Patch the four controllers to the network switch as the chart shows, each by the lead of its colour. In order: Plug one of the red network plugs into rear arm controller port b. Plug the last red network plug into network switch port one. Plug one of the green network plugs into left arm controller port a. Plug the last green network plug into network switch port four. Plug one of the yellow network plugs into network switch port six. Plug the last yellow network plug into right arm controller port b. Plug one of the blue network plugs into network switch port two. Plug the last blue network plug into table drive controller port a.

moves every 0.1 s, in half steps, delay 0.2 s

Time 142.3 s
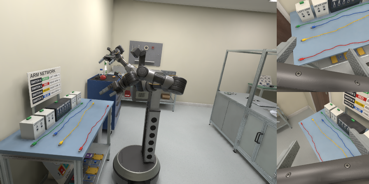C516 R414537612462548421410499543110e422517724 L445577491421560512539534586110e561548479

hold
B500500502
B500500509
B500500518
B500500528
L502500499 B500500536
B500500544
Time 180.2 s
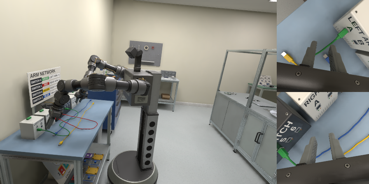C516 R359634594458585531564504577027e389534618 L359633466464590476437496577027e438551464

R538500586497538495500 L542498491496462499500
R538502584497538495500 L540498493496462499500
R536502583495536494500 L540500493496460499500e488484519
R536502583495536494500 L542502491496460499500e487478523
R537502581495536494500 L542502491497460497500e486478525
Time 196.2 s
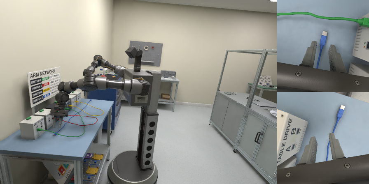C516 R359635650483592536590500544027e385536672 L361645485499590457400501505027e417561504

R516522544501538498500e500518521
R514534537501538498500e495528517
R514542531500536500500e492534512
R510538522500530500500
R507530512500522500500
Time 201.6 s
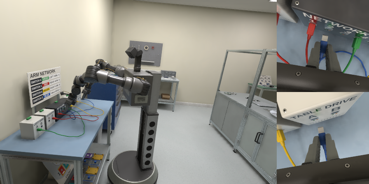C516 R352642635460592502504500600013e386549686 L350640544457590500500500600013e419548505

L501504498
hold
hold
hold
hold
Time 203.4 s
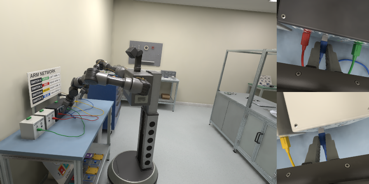C516 R345641635459591501501500600013e386550686 L344642544457590501502500600013e417552509

R469502499
R479502500
R490502499 L492500500501500504500
R502502499499500502500 L502500501499500502500
R504500499 L504500499500500500500
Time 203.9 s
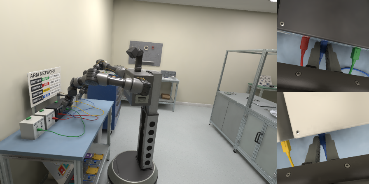C516 R344641635460592501501499600013e386550686 L342642544457590501502500600013e417553510

L504500499
hold
hold
hold
hold
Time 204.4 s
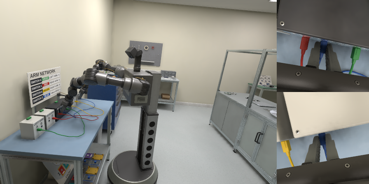C516 R344641635460591501501500600013e386550686 L342642544456590501502500600013e417552509

hold
hold
hold
hold
hold
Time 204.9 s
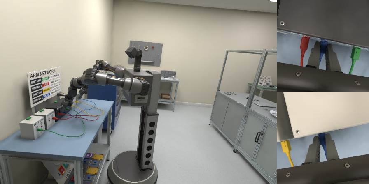C516 R344641635459591501501500600013e386550686 L342642544456590501502500600013e417552509

R504500499
hold
hold
R502498501500500500500
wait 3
R502498499500500500511 L504500499501500498511
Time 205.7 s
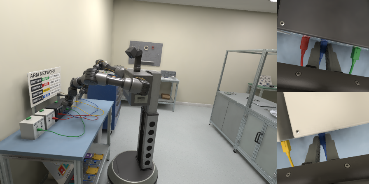C516 R344641635459591501501500600013e386550686 L342642544456590501502500600013e417552509

hold
hold
hold
R502496501 L502494499
R510484501 L508480500
R521468500 L520464497
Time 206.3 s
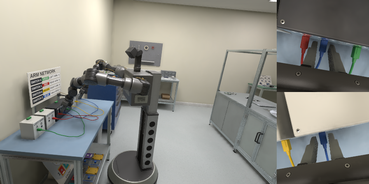C516 R344641635459591501501500600024e386550686 L343641543457590501502500600024e417552509

R536452498 L535450485
R549442497 L549444468
R561440497 L559442453
R568444497501502498536 L564446444500500500536
R570450497e518446497 L568450438
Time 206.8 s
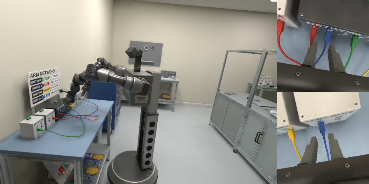C516 R354629634459591500501500600024e389542689 L352630538456590501502500600024e422541498

R565454498e522432488 L565454442
R552466499e520442489 L553466453
R538478498 L539478467
R519490499 L517490484
L504498495
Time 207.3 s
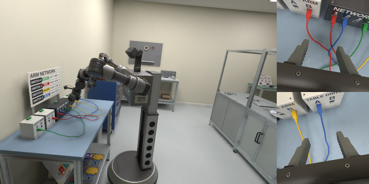C516 R369619634459591501502500600060e394529687 L367619525456590501502500600060e433531482

hold
hold
hold
hold
hold
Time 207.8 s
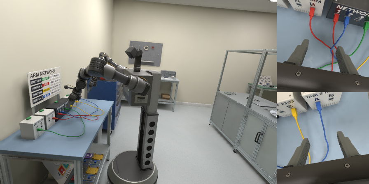C516 R369619634460592501502500600060e394529687 L367619525457590501502500600060e434531481

hold
hold
hold
R502500501
hold
hold
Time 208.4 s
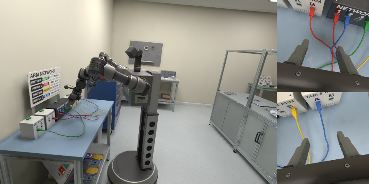C516 R369619634460592501502500600060e394529687 L367619525457590501502500600060e433531481

hold
hold
hold
hold
hold
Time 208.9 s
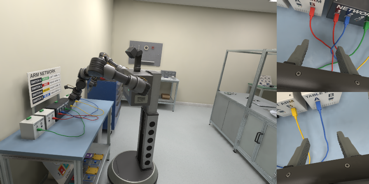C516 R369619634460592501502500600060e394529687 L367619525457590501502500600060e433531481

hold
hold
hold
hold
hold
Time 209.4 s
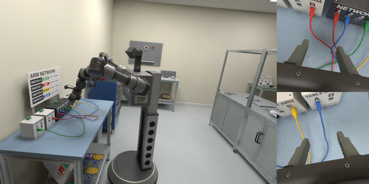C516 R369619634460592501502500600060e394529687 L367619525457590501502500600060e433531481

done
